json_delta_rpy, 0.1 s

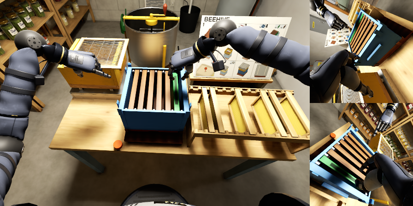R 551 -112 283, 16 -2 -99, 6 100 -1, 14, tips 14 26 124, 15 67 125, 6 43 74, -10 41 65, -21 39 59. L 581 231 276, 41 -3 -91, 7 100 0, 71, tips 15 12 123, 15 -106 124, 6 -43 74, -10 -40 67, -21 -39 59. Base. Camera 123 -3 701, 59 -2 -81, -3 -100 0

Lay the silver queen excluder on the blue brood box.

{"base": {"forward": 0.0, "left": 0.0, "turn_left": 0.1}}
